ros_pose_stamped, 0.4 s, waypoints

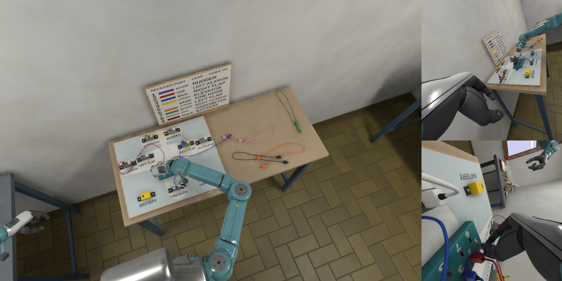R 628 -97 65, 58 7 -81, 0 100 9, 0, tips 12 36 124, 16 54 126, 7 45 63. L 471 389 242, -4 -31 -95, -75 63 -17, 15, tips 15 -26 124, 15 -68 125, 7 -44 75. Base. Camera 92 -227 1356, 41 -12 -90, -32 -95 -2
right_pose: {position: {x: 0.6285, y: -0.0968, z: 0.0647}, orientation: {x: 0.013, y: 0.951, z: 0.043, w: 0.307}}
right_gripper: {position: 0.0000}
right_thumb: {thumb_x: 0.0125, thumb_y: 0.0362, thumb_z: 0.1241}
right_index: {index_x: 0.0164, index_y: 0.0544, index_z: 0.1259}
right_middle: {middle_x: 0.0066, middle_y: 0.0450, middle_z: 0.0630}
left_pose: {position: {x: 0.4706, y: 0.3888, z: 0.2417}, orientation: {x: 0.406, y: -0.900, z: 0.133, w: 0.082}}
left_gripper: {position: 0.0151}
left_thumb: {thumb_x: 0.0152, thumb_y: -0.0258, thumb_z: 0.1242}
left_index: {index_x: 0.0154, index_y: -0.0680, index_z: 0.1252}
left_middle: {middle_x: 0.0066, middle_y: -0.0437, middle_z: 0.0747}
base: {forward: 0.0000, left: 0.0000, turn_left: 0.000}

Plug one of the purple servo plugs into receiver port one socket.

right_pose: {position: {x: 0.6281, y: -0.0963, z: 0.0660}, orientation: {x: 0.011, y: 0.950, z: 0.032, w: 0.310}}
right_thumb: {thumb_x: 0.0154, thumb_y: 0.0472, thumb_z: 0.1211}
right_index: {index_x: 0.0182, index_y: 0.0414, index_z: 0.1219}
right_middle: {middle_x: 0.0066, middle_y: 0.0450, middle_z: 0.0629}
left_pose: {position: {x: 0.4701, y: 0.3886, z: 0.2419}, orientation: {x: 0.406, y: -0.900, z: 0.134, w: 0.083}}
left_gripper: {position: 0.0154}
left_thumb: {thumb_x: 0.0152, thumb_y: -0.0255, thumb_z: 0.1242}
left_index: {index_x: 0.0146, index_y: -0.0678, index_z: 0.1252}
left_middle: {middle_x: 0.0066, middle_y: -0.0437, middle_z: 0.0748}
base: {forward: -0.0001, left: 0.0001, turn_left: 0.000}
